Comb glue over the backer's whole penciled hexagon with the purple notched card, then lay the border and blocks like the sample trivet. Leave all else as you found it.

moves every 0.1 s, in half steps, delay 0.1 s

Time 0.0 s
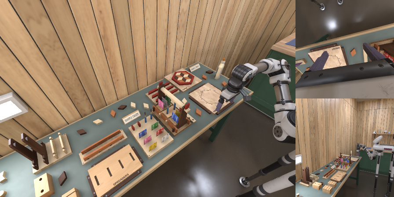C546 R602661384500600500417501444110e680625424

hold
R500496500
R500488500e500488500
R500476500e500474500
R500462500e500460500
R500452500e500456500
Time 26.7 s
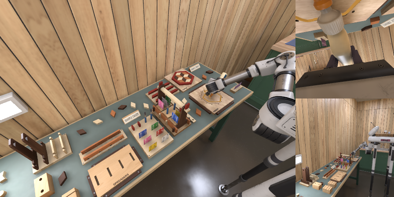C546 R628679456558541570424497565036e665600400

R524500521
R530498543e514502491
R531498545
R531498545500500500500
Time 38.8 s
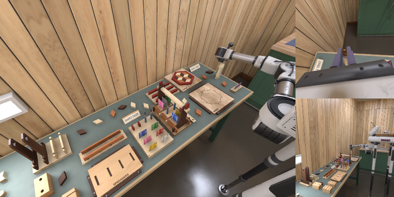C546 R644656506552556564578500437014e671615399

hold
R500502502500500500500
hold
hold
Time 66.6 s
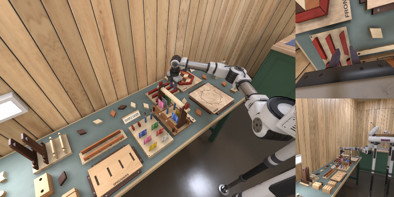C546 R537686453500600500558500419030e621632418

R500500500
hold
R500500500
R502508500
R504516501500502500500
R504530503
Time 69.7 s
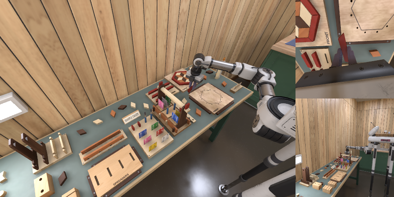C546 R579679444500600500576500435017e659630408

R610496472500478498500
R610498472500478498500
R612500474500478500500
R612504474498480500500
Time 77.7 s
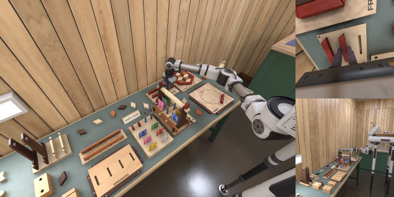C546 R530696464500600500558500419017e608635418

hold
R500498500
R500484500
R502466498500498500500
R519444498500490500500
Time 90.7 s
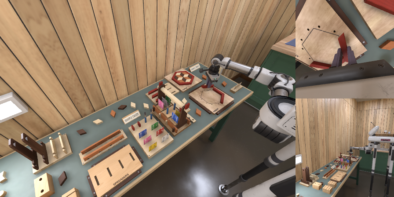C546 R607690460500600500490500600017e674633398

R500510500
R500512498
R499512496
R501512496
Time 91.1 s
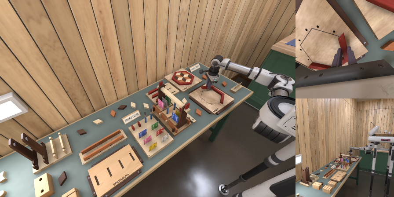C546 R608692460500600500490500600017e674634398

R500512498
R500512498
R500512500
R500512500
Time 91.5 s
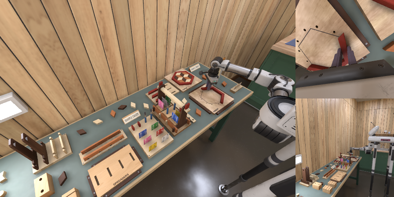C546 R608695460500600501490499600017e674635397

R500512500
R500512500
hold
R500502502500500500500
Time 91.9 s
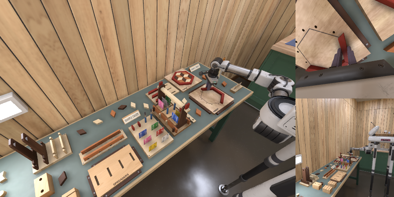C546 R608695460500600501490499600017e674636397

R500502500
hold
hold
hold
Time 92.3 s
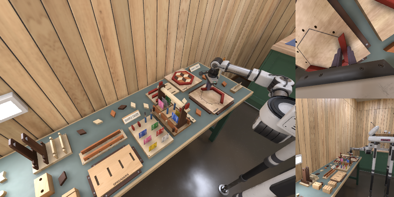C546 R608695460500600501490499600017e674636397

hold
R500502500498500500513
hold
R500502500500502500500
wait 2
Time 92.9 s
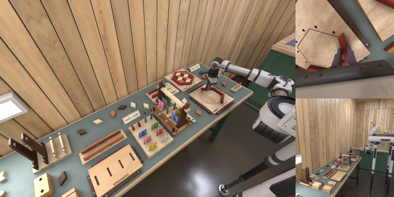C546 R607696460500600500491500600030e674636397

hold
R500498500
R500488500
R499476504
R484462517500498500500
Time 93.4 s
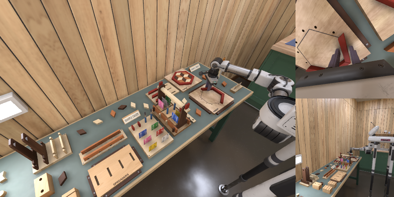C546 R608694460500600501491499600030e674635398

R462456533500494500500
R433456537500492500500
R411458533500490500500
R394464521500486500500
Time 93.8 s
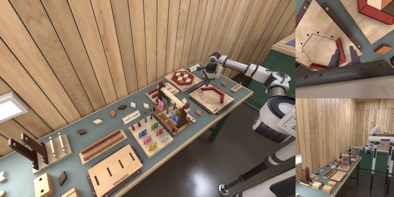C546 R599686466500600500487500599030e664630405

R387470513500484500500
R385476505500484500500
R386480499500482500500
R385484494500482500500
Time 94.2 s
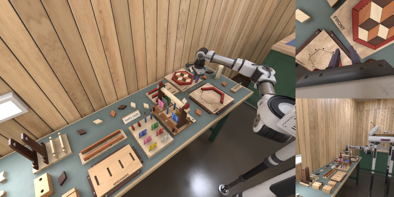C546 R574680468500600500475500597030e646626414

R385488492502482500500
R384490488502482500500
R384492486500480500500
R383494482500480500500
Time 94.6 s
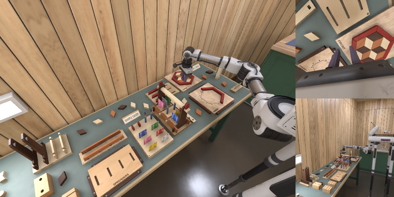C546 R551678465500600500463500593030e628624418

R384498480500482500500
R386502476502482500500
R387504472500482500500
R391510465500484502500
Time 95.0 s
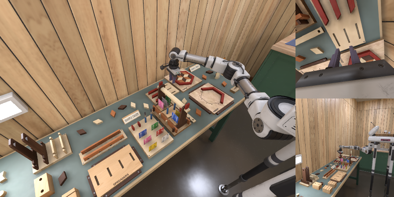C546 R531678461501600500453500588030e607623418

R392514459500486502500
R405524454502488500500e428518485
R423530449502490500500
R453536453500494500500
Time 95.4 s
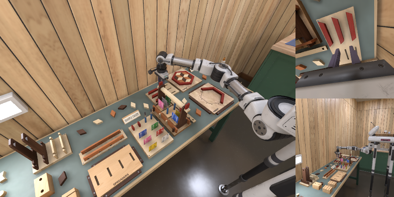C546 R509682451500600500444500583030e592626415

R477530465500496500500
R494520480
hold
hold
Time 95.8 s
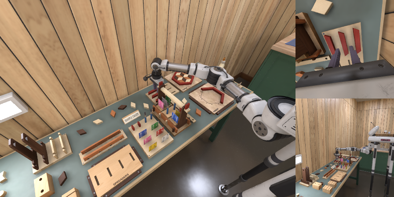C546 R506686446500600500442500582030e591628415

hold
R500510500
R498522498
R498536498
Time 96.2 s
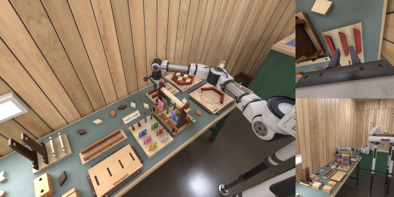C546 R506689446500600500442500582030e591629415

R498540500500498500500
R500538500
R500528500500500502480
R500516500
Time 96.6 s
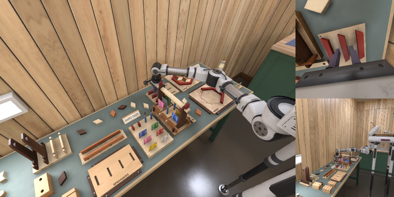C546 R505695446500600500442500581030e590633414

R502506500500500500500
hold
R500500500
hold
R500498500
R500486502
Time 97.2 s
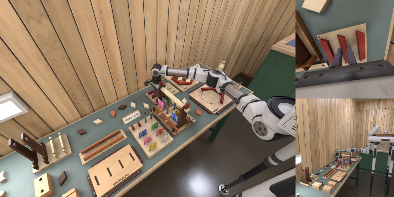C546 R506696446500600500442500581017e590633414

R503470507500502500500
R515458524500514500500
R532456541500530500500
R560458547500550500500
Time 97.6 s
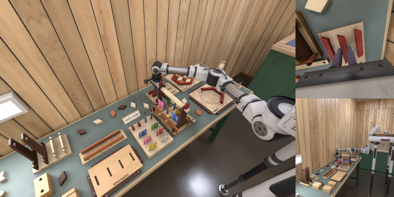C546 R507690449500600500447500585017e592630415

R579462543500564500500
R590470531500572500500
R587478522500572500500
R583484515500572500500
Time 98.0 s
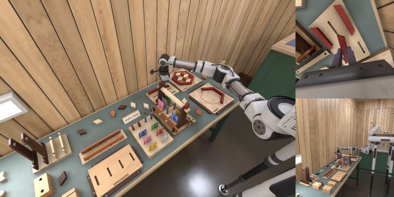C546 R523683457500600500488500599017e607627418

R580486510500574500500
R576488508500574500500
R574490505500574500500
R575494503498574500500
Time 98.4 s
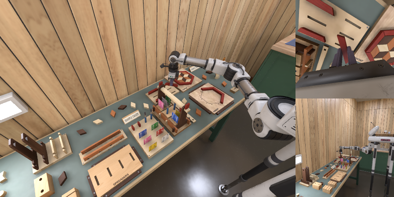C546 R538681459500600501537500593017e622626418

R575496501498574500500
R574496499500572500500
R574496497500572500500
R577498496500574500500
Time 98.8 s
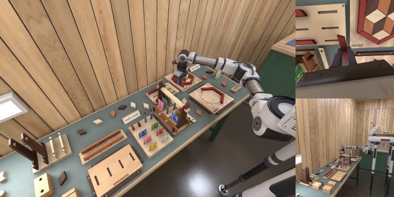C546 R553680459499600501578500563017e636625417

R579502494498574500500
R580504490498574498500
R582506487498572498500
R586510479500572500500
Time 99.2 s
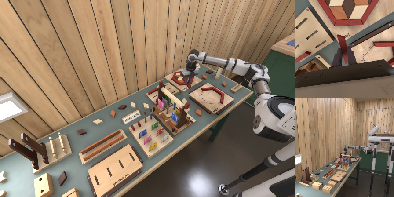C546 R569680458500600500599500517017e650626412

R590516472500572500500e582542460
R584526460500566500500e578546457
R571534454498556500500e568538457
R543536458498538498500e548524467
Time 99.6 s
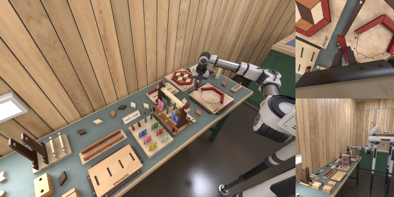C546 R588685450500600500594500466017e666633404

R518528471500520500500e524520481
R503522484e508510493
R501508496e502502498
hold
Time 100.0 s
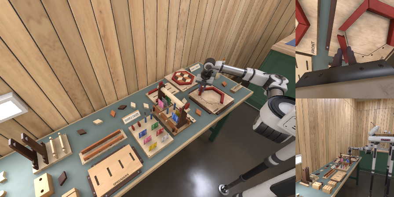C546 R590689446500600500591501458017e669635401

hold
hold
R502502502
R503504505
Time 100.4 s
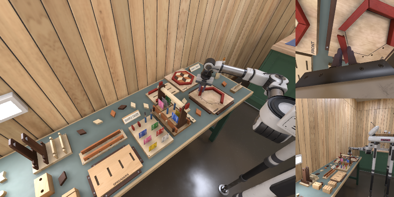C546 R590689447500600500591500458017e669635401

R505508507
R504508509
R504508509
R504506509
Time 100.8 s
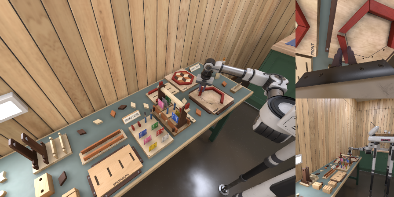C546 R591690448500600500591501458017e669636401

R503508505
R502510502
R502512500
R502512498
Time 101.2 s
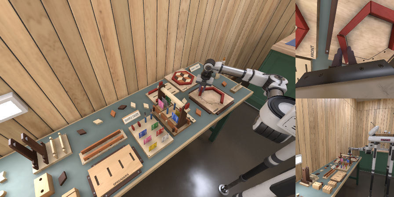C546 R591693449500600500591500458017e669636401

R502512498
R500512498
R500512500
R500512500
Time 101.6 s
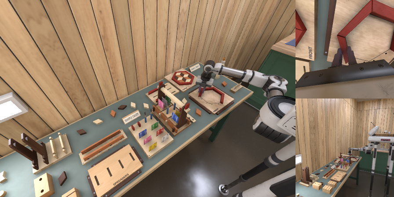C546 R592695449500600500591501458017e669638401

R500512500
R500512500
R500512500
hold
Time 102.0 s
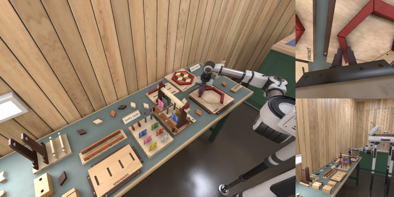C546 R592696449499600500591501458017e669638401

R500502500
hold
hold
hold
hold
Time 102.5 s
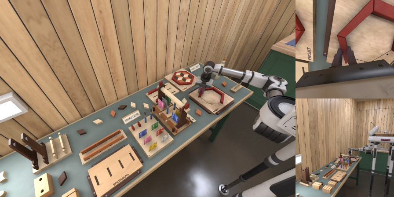C546 R592696449499600500591501458017e669638401

hold
R500500500
hold
hold
hold
R500500500500500500513
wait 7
R500498500
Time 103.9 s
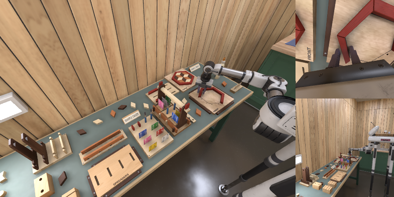C546 R592696449499600500591501458030e669638401

R500486502
R496470507500496500510
R481452525502478498500
R461442539502460498500
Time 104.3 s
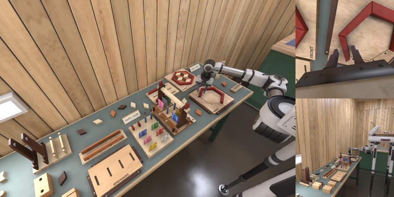C546 R591690450500600501593500463040e668635402

R438444540504444499500
R426454530506434499500
R420464520508430500500
R422472512508430500500
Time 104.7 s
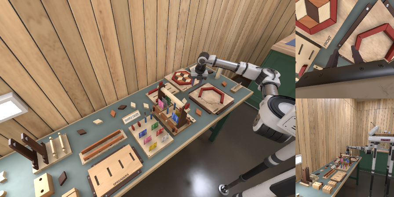C546 R575680457499600505599500511040e656628410

R421482506508430502500
R424486503507428504500
R427490499507428504500
R427490497505428503500
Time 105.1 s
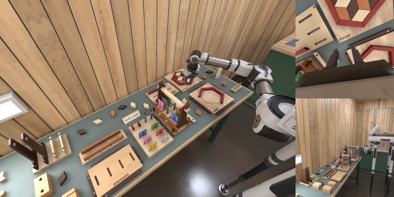C546 R560677457494599509582500557040e646626414

R428494493505430505500
R428496491505430507500e459514512
R429500489505430507500
R427500487503428507500
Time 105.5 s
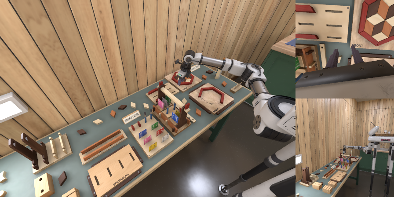C546 R547676456487599507551500586040e638628416

R428502483503428507500
R429504479503428507500
R427506477502430509500
R424508472500430508500
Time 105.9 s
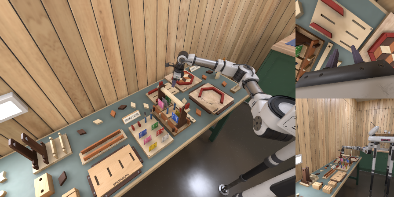C546 R533677452481598501504500600040e628629418

R421514465498430508500
R421520457499430506500
R429528448499434506500
R441532441499442506500
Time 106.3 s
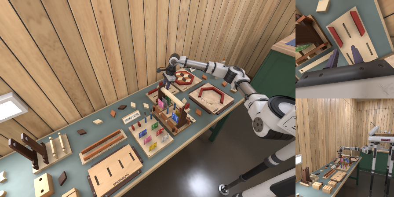C546 R516682442479597489453500588040e615632418

R464532449497462504500
R485528464500480502500
R497516483500492502500
hold
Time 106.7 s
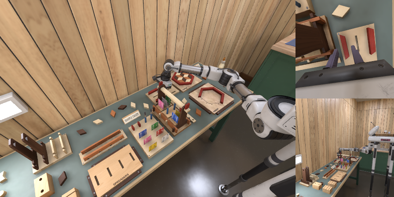C546 R513686436479597485441500581040e612636418

R500500500
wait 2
R500510500
R500520502
R500534502
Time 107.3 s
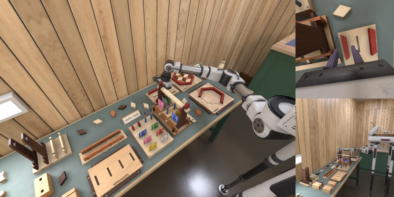C546 R513688436479597485442500581040e612637418

R500540502
R500538500
R500530500500500500470
hold
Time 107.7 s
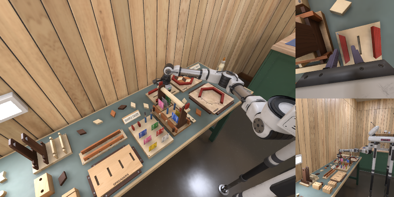C546 R513694436479597485442500581040e612640417

R502506500
hold
hold
hold
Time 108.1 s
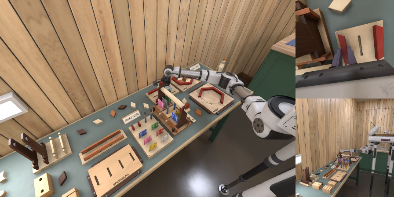C546 R513696436479597485442500581017e612641417

R500498500
R500484502
R503470507500502500500
R518458522500510500500
R539456537500520500500
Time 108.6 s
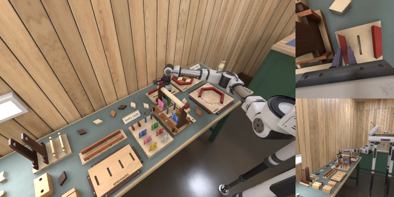C546 R514692437479597485442500582017e613638418

R571458541500534500500e567488502
R597462535500546500500e597496496
R612468521500556500500
R618472510500562500500
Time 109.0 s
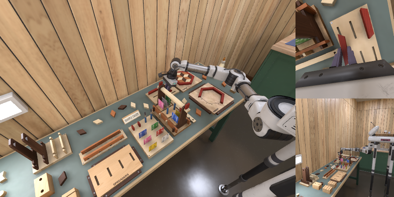C546 R529684444475597491465499594017e631636417

R620480503498568500500
R621486497498570500500
R620492490498572500500
R620494484500572498500
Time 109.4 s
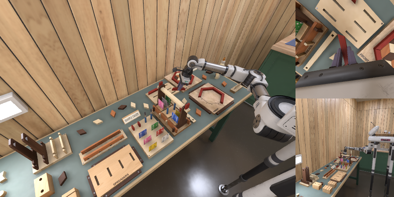C546 R552680444474596503511500599017e655636409

R619498478498572498500
R618502472498570500500
R618510465500564500500e595514426
R611516456500558500500
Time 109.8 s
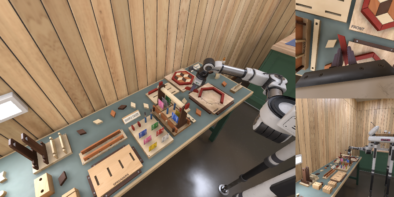C546 R579680439479596516561500579017e675636396

R593526444498550498500
R570534439498540498500
R539536451498524500500
R517532469500510500500
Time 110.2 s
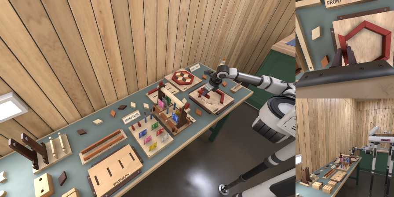C546 R593685429484597521580500560017e687640383

R503520486
hold
hold
hold
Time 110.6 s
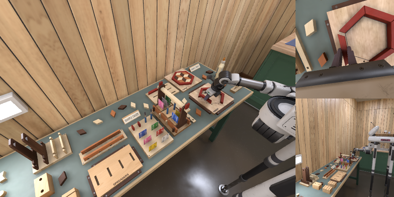C546 R594689426485597521581500559017e688641382

hold
R497504504
R495506505500502500500
R492508507
R494508509
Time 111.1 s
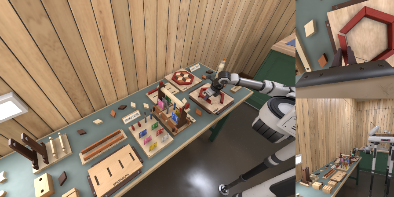C546 R593690427485597521582500558017e687642383

R494508509
R495508505
R498508502
R500510500
